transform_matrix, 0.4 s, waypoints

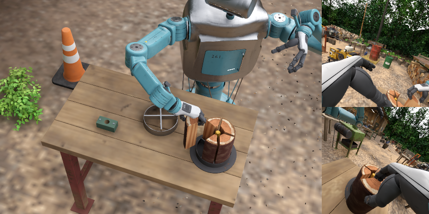R 586 -221 1001, -16 16 -97, 31 95 10, 48, tips 15 15 124, 21 78 125, 4 78 125. L 465 138 1208, 31 -82 -49, -95 -29 -11, 96, tips 15 12 123, 21 -106 124, 4 -106 125. Base. Camera 1598 -474 2391, -61 7 -79, 8 100 3
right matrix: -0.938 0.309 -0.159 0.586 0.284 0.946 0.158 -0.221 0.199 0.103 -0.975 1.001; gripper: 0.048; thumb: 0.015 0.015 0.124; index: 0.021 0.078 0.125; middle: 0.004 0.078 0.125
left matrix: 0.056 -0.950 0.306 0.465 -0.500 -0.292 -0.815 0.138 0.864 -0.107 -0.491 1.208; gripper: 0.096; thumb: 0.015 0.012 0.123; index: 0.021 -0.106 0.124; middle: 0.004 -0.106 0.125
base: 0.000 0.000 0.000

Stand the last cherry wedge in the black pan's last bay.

right matrix: -0.968 0.179 -0.177 0.599 0.156 0.978 0.136 -0.185 0.197 0.104 -0.975 0.989; gripper: 0.034; thumb: 0.017 0.039 0.119; index: 0.020 0.063 0.122; middle: 0.004 0.070 0.123
left matrix: 0.056 -0.951 0.306 0.465 -0.499 -0.292 -0.816 0.138 0.865 -0.107 -0.491 1.208
